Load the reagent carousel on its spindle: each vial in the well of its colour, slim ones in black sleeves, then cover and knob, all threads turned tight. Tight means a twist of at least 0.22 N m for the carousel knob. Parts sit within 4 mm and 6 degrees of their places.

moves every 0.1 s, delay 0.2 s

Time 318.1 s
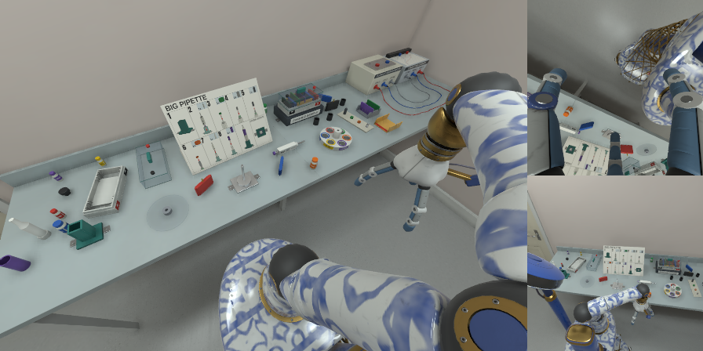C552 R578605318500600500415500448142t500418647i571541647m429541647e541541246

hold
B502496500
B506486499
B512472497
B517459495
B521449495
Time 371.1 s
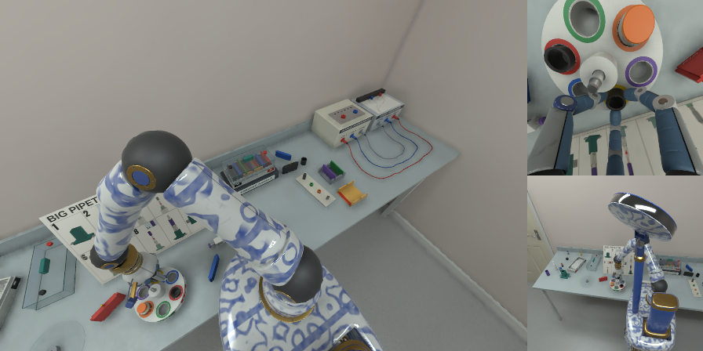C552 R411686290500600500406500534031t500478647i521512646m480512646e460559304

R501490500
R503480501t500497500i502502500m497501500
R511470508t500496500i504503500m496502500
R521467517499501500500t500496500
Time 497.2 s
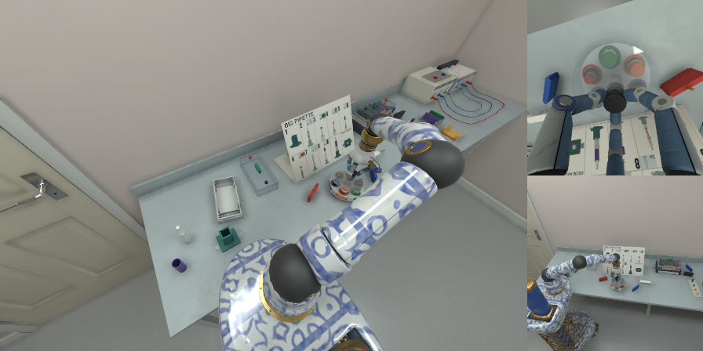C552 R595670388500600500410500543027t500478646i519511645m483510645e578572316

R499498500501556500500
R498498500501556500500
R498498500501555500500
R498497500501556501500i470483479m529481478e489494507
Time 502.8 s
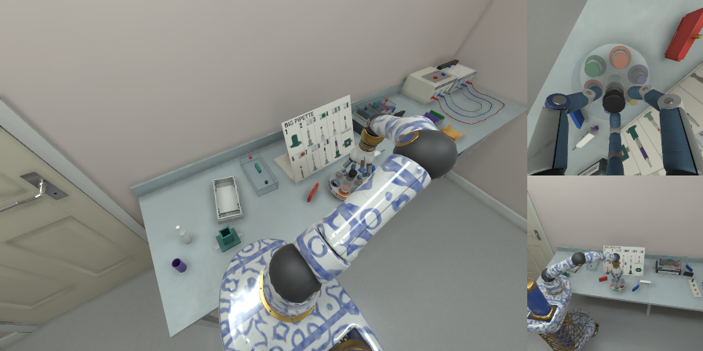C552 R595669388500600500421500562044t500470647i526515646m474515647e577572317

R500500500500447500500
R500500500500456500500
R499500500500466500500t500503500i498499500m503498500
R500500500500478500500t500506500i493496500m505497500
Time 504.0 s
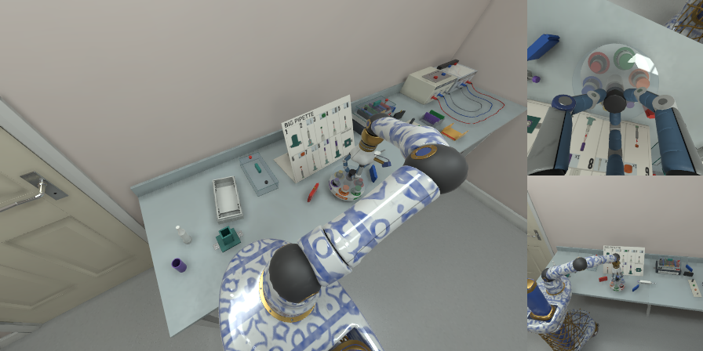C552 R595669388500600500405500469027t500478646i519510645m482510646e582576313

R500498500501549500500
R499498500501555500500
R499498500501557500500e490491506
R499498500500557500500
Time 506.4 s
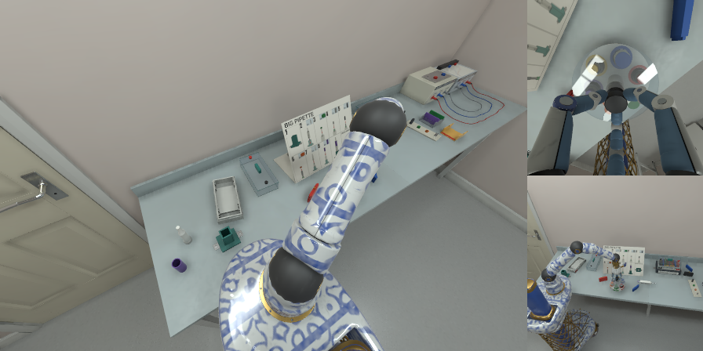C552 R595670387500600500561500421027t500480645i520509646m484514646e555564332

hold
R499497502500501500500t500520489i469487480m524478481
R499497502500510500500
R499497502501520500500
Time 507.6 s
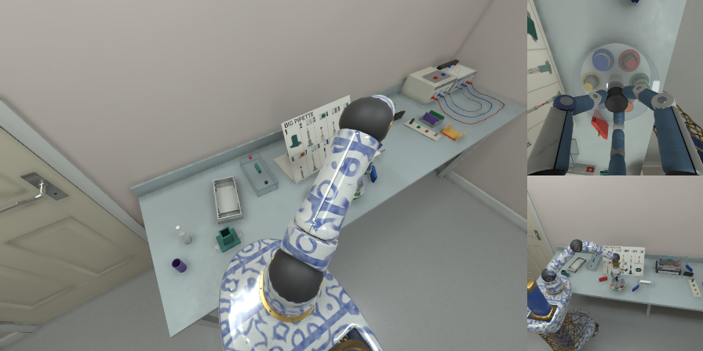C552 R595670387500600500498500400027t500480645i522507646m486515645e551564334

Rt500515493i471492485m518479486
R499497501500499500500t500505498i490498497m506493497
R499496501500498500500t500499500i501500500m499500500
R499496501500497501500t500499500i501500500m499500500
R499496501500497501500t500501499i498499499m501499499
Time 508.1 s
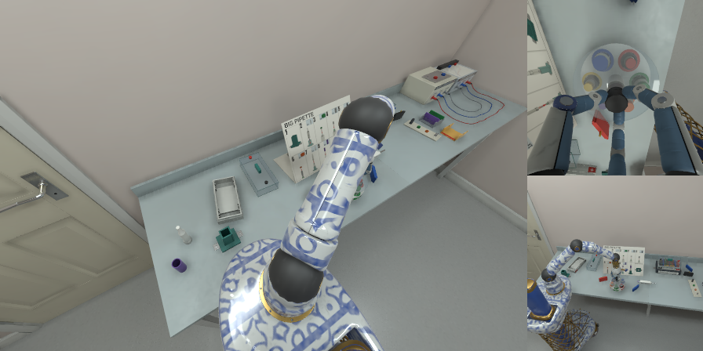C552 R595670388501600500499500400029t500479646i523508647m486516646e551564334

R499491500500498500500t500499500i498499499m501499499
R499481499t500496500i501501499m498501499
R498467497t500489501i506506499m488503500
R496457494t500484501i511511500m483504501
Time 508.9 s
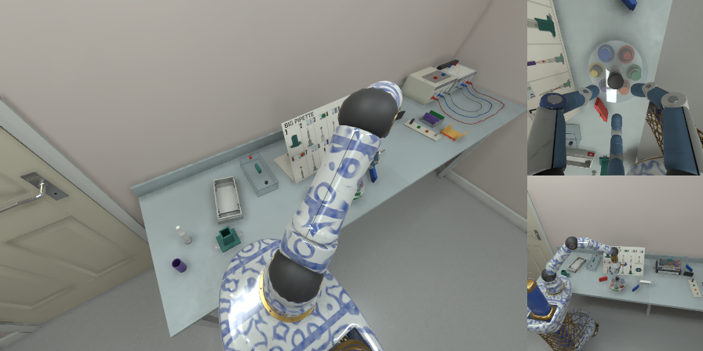C552 R593650384501600501502501400063t500461646i535519646m467521646e544552325

R489480483
R492487488
R496494495
hold
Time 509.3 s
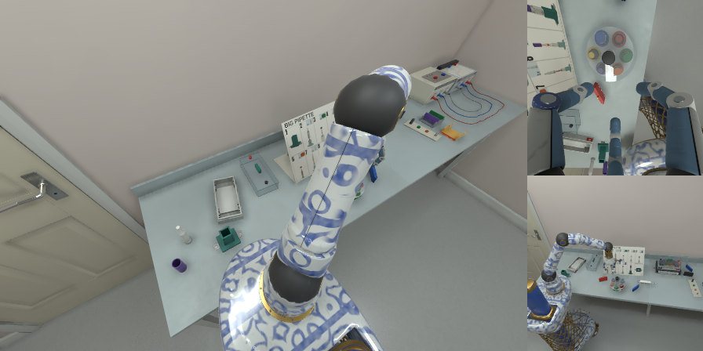C552 R587638376501600501502501400070t500457646i537521646m463521646e539545317

R500500500
hold
hold
hold
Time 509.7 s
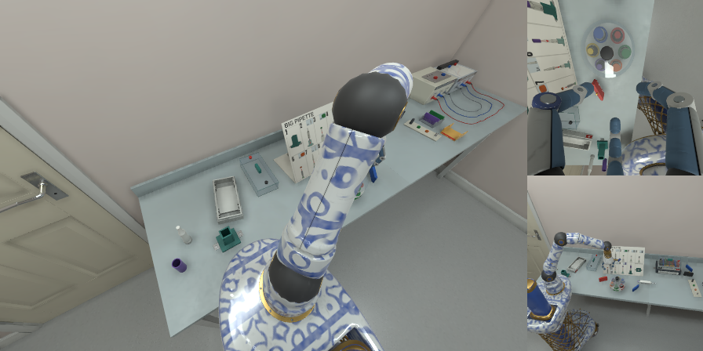C552 R587637376500600500502500400070t500457646i537521646m463521646e539544316

hold
hold
hold
hold
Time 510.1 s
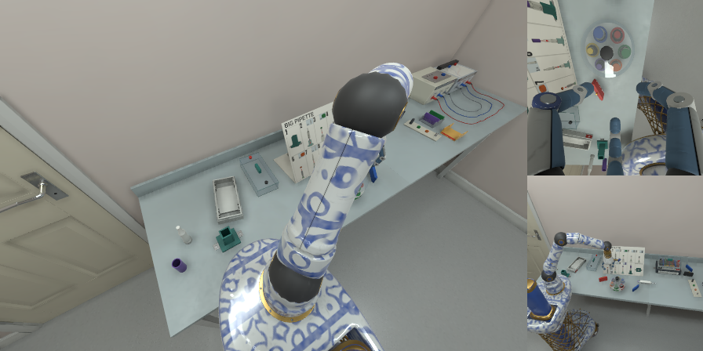C552 R587637376500600500502500400070t500457646i537521646m463521646e539544316

hold
hold
hold
hold
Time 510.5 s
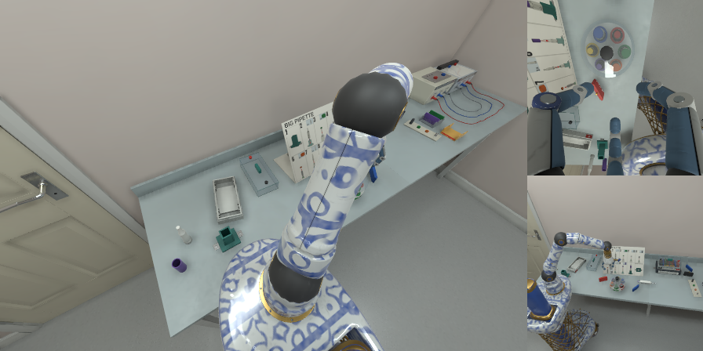C552 R587637376500600500502500400070t500457646i537521646m463521646e539544316

done
